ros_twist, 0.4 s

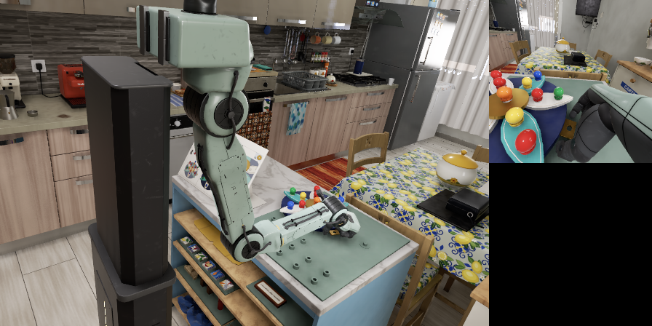R 688 47 27, 15 43 -89, 96 -29 2, 35, tips 21 18 148, 19 93 150, 8 52 90, -13 48 80. Base. Camera -307 -632 812, 55 72 -43, 82 -56 11

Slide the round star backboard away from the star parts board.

twist: {linear: {x: 0.000, y: 0.000, z: -0.003}, angular: {x: 0.00, y: 0.00, z: 0.00}}
gripper: {position: 0.019}
thumb: {thumb_x: 0.000, thumb_y: 0.008, thumb_z: 0.000}
index: {index_x: 0.001, index_y: -0.014, index_z: 0.000}
middle: {middle_x: 0.000, middle_y: 0.000, middle_z: 0.000}
ring: {ring_x: 0.000, ring_y: 0.000, ring_z: 0.000}
cmd_vel: {linear: {x: 0.000, y: 0.000}, angular: {z: 0.002}}
